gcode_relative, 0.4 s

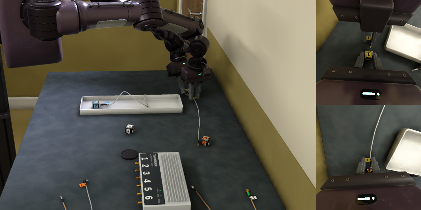R 632 -81 22, 0 6 -100, -100 -2 0, 17. L 631 -20 19, 0 -65 -76, -100 0 0, 24. Base. Camera -88 -1412 734, 35 82 -45, 92 -38 2

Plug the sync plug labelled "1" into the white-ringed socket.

T1 G91 G1 X-0.1 Y3.9 Z-3.8 A0.5 B0.0 C0.0 S0.0
T2 G91 G1 X0.0 Y0.0 Z0.0 A0.0 B0.0 C0.0 S0.0
